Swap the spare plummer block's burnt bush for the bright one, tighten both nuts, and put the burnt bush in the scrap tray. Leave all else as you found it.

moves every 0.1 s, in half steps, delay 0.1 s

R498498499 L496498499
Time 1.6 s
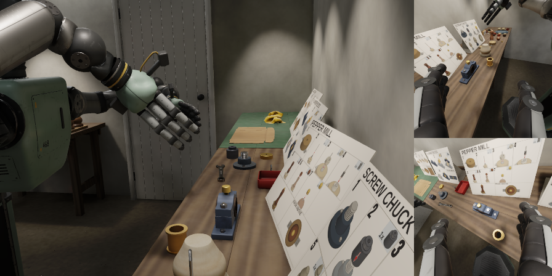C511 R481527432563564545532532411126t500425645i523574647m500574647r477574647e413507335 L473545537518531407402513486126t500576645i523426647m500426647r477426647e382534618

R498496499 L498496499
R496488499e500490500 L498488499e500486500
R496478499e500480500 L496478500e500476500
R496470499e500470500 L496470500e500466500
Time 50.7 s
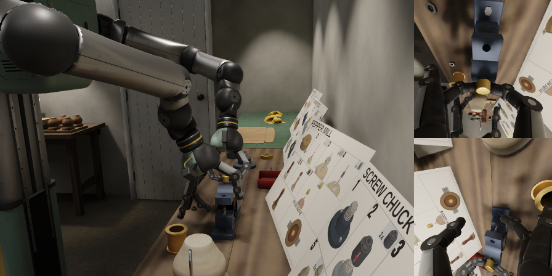C511 R506577439541591504410539521066t500457645i523603629m500541647r477599633e440488375 L511574468492591459598499479017t500518629i523413642m500484631r477423646e488493565

R508502561520494519500 L528466550
R511502571525494523500e533504537 L539468569
R509502575527494524500 L545466581
R508500572526494521500 L547464583
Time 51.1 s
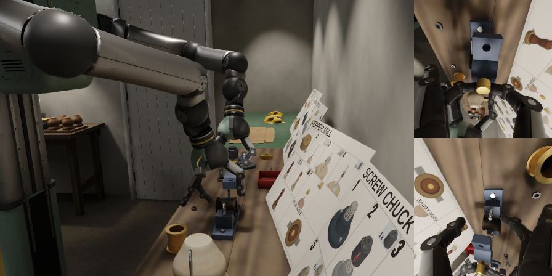C511 R509578454525594522405520523066t500457645i523603629m500541647r477599633e446489381 L519568481492591459598499479017t500518629i523413642m500484631r477423646e487488574

R507502569526494521500 L544464584
R506502561522496520500 L538466571
R504502545518496514500 L530472555
R502500529513496510500 L521478534
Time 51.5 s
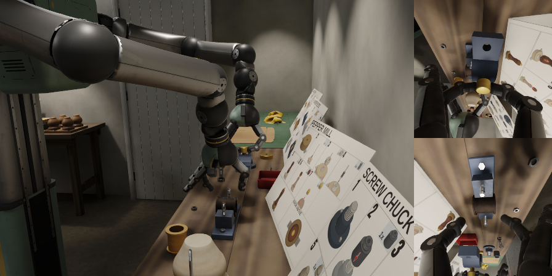C511 R510578467512592537402504521066t500457645i523603629m500541647r477599633e450492388 L527563496492591459598500479017t500518629i523413642m500484631r477423646e486484581

R497500512 L507486516
R497498503502500501500
hold
hold
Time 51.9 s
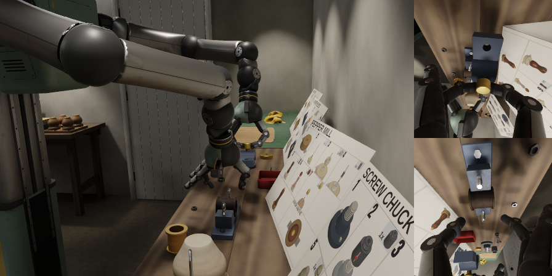C511 R510579470508591541402500520066t500457645i523603629m500541647r477599633e452493391 L529562499491591459598500479017t500518629i523413641m500484631r477423646e486482583

hold
hold
R497514497
R495530496
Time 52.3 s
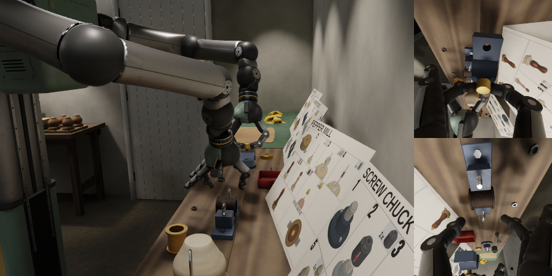C511 R511580469508591541402500520066t500457645i523603629m500541647r477599633e452494391 L529562499491591459598500479017t500518629i523413641m500484631r477423646e486482583

R495532496
R497526497
R496524499
R496520499
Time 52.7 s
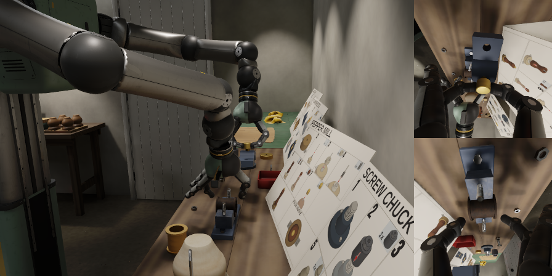C511 R510586469508591541402500520066t500457645i523603629m500541647r477599633e451496392 L529562499491591459598500479017t500518629i523413641m500484631r477423646e486482583

R496510499
R496502499
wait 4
Rt500503500m500496500
Rt500507500m500493500
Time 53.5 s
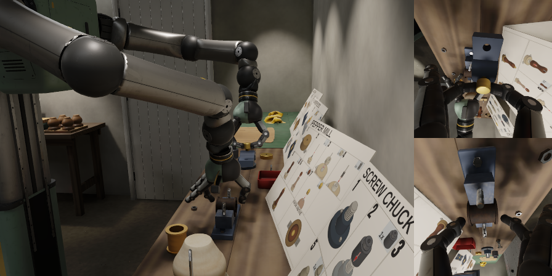C511 R510588469508591541402500520065t500458645i523603629m500540647r477599633e451498393 L529562499491591459598500479017t500518629i523413641m500484631r477423646e486482583

Rt500510500m500490500
Rt500512500m500489500
Rt500512500m500488500
Rt500503499m500493499r500504497
